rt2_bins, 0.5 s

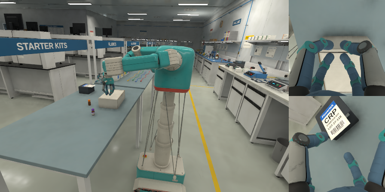R 692 -214 149, 81 -6 -58, -58 6 -81, 42, tips 0 -28 123, 95 0 110, 0 27 123, -93 0 112. L 464 147 152, 1 0 -100, 71 71 1, 19, tips 0 17 123, 17 0 123, 0 -16 123, -17 0 123. Base. Camera 81 1132 538, 10 -93 -36, -99 -13 4

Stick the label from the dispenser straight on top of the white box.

0 128 128 128 128 128 128 170 128 128 128 128 128 128 128 128 128 128 128 128 128 128 128 128 128 128 216 128 128 128 128 128 128 128 128 128 128 128 128 156 128 128
